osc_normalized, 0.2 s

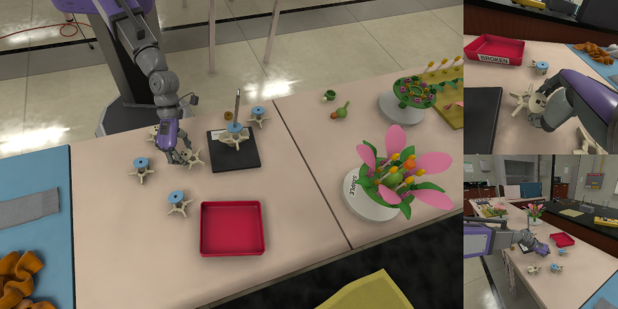R 596 367 817, 13 39 -91, 95 -32 0, 40, tips 15 16 122, 24 71 123, 6 71 123, -8 29 64, -17 31 57. Base. Camera 1023 482 1551, -51 4 -86, -1 100 6

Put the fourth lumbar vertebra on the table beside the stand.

[-0.002, -0.004, -0.055, -0.001, -0.002, 0.007, 0.46, 0.000, 0.000, 0.000, 0.000, 0.000, 0.000, 0.000, 0.000, 0.000, 0.000, 0.000, 0.000, 0.000, 0.000, 0.000, 0.000, 0.000, 0.000]
